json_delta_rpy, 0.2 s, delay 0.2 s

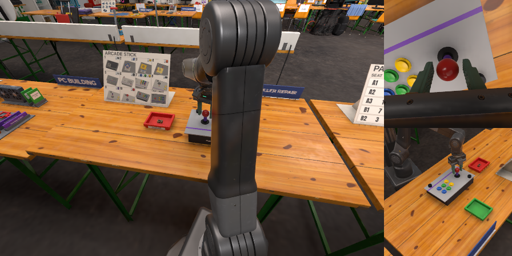R 482 254 109, 0 0 -100, 3 100 0, 47. Base. Camera -94 39 569, 67 33 -67, 45 -90 0

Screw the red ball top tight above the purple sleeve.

{"arm": {"grip": 0.23}}
